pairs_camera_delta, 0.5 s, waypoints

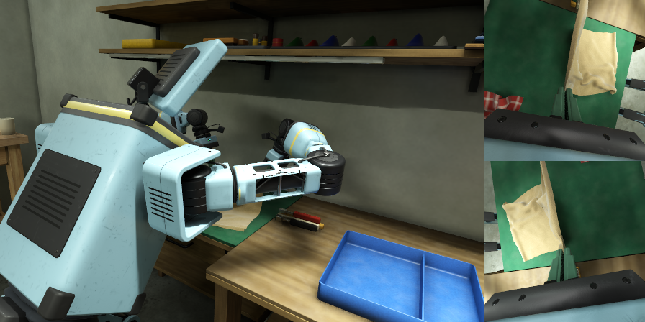R 91 64 1162, -39 82 43, 50 -20 84, 2. L -120 22 1272, 29 96 5, -50 20 -84, 2. Base. Camera 513, 5 -96 -27

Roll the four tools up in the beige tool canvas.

R: position x=+27 y=+47 z=+68 rotation rx=-5.0 ry=+2.5 rz=-9.4 grip=+2 | L: position x=+27 y=+47 z=+68 rotation rx=+5.7 ry=-2.1 rz=+9.1 grip=-1 | base forward=+0 left=+0 turn_left=+0.0
